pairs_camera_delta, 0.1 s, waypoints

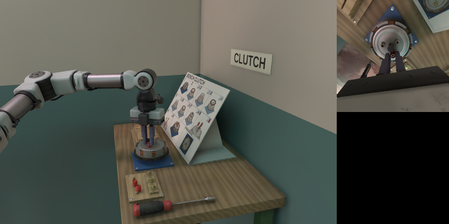R -71 104 901, 2 95 31, 96 7 -27, 14. Base. Camera 464, -2 -95 -31

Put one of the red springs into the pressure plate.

position x=+0 y=+1 z=+0 rotation rx=+0.0 ry=+0.6 rz=+0.1 grip=+6 | base forward=+0 left=+0 turn_left=+0.0
